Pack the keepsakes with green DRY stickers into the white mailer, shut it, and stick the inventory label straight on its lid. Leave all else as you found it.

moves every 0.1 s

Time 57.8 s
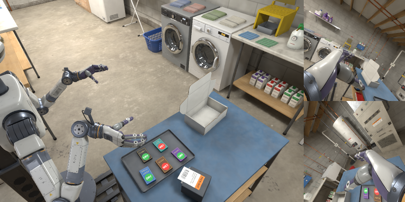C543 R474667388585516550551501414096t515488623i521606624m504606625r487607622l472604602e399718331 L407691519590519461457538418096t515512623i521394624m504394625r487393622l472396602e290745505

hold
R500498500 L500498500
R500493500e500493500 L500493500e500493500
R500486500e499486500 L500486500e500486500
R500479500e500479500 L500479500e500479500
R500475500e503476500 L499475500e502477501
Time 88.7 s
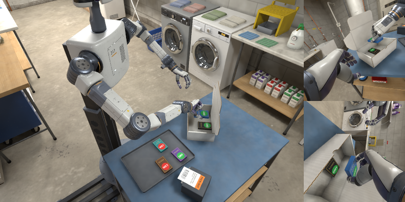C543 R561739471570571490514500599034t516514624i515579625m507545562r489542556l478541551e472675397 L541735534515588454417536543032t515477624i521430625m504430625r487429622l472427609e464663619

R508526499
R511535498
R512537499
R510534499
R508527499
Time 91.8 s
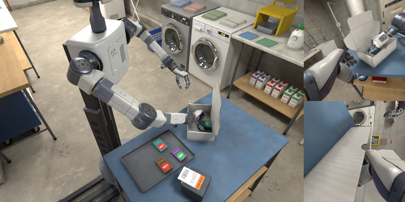C543 R568760471570571490514500599071t515488623i515604624m507544574r490540566l479539559e479677412 L541735534515588454417536543032t515477624i521430625m504430625r487429622l472427609e464663619

R494483500
R489472499
R483461498
R478457493500501500500
R473460486500505499500
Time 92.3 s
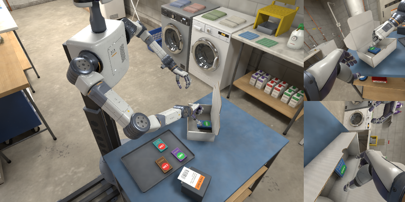C543 R560744469570571489515500599071t515488623i515604624m507544574r490540566l479539559e472678399 L541735534515588454417536543032t515477624i521430625m504430625r487429622l472427609e464663619

R468471476499510499500e458519468
R466484466499516498500e449527475
R465493458499520498500e443530482
R463499454499522498500e439530488
R463503454499522498500e441525493
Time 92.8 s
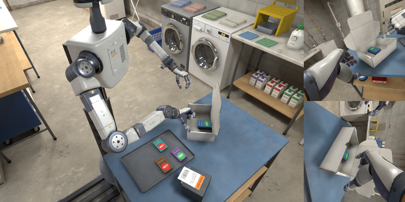C543 R543737449565569468543501590071t515488623i515604624m507544574r490540566l479539559e447690387 L541735534515588454417536543032t515477624i521430625m504430625r487429622l472427609e464663619

R465509456498522497500e445521497
R467517458498521497500e448518502
R469526460498519498500
R471533462499518498500
R473536466499517498500
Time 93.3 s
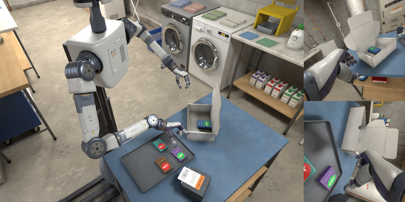C543 R527748428553565446571500571071t515488623i515604624m507544574r490540566l479539559e422698388 L541735534515588454417536543032t515477624i521430625m504430625r487429622l472427609e464663619

R477531472499514499500
R483523479499510499500
R491513487499506499500
R496507495
hold
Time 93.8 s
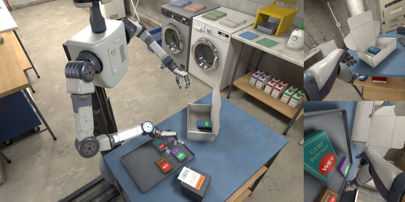C543 R520756420547564439579500561071t515488623i515604624m507544574r490540566l479539559e411702393 L541735534515588454417536543032t515477624i521430625m504430625r487429622l472427609e464663619

hold
hold
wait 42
R501505500t500515501i500491501 L502495495501500501500
R503510500t500517501i500488501 L505489490502499501500
R505517499t500515501i500489500 L510480481503499502500
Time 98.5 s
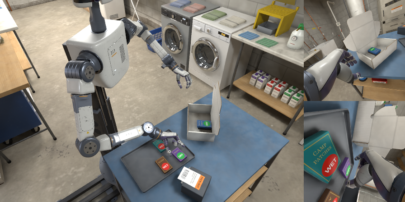C543 R521759420547564439579500561052t515502624i515593627m507544574r490540566l479539559e412703394 L543733532514589456416534543032t515477624i521430625m504430625r487429622l472427609e466663619

R505520498t500513500i500495499 L513474474503498502500
R503519499t500514500i500492499 L518465466504497501500
R502514499t500513500i500488500 L521460460505496501500
R501507499t500510500i500489500 L524457457506496499500
Rt500502500i500489500 L526457456506495497500
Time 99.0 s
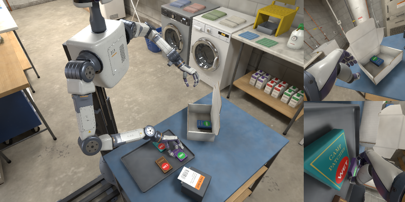C543 R522766420547564439579500561032t514516624i515582626m507544574r490540566l479539559e413705397 L552715514515592464414530541032t515477624i521430625m504430625r487429622l472427609e481664614

Ri500497500 L529457454505494494500
Rt502509499i501491499m500500498r500500498l500500498 L531458454504493491500
Rt503517497i502486498m500500497r500500497l501500497 L533462455504492487500
R500500500t503518497m500500497 L534464456503491484500e530537440
R500495500t502520497i502483498m500500497r500500497l501501497 L534468458502490482500e525531440
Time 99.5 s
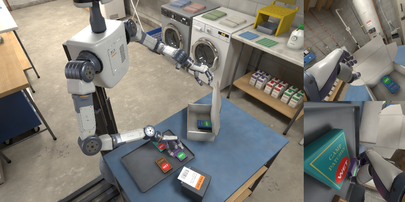C543 R522766420547564439579500561031t515516624i515580625m507544571r490540563l479539556e413705397 L569695492537589474416544532032t515477624i521430625m504430625r487429622l472427609e497685590

R500488501t502519497m500500497r500500497 L533473463501489480500e518525443
R503476503500499500500m500500497l500500498 L528480470501490482500
R505467507500497500500t501518497i501482497m500500497r500500497l500500498 L523485477500492484500
R510459514500494500500e515488480 L516491485500495488500
R515456522500491500500m500500497r500501497l500501498e522487481 L510496491500497492500
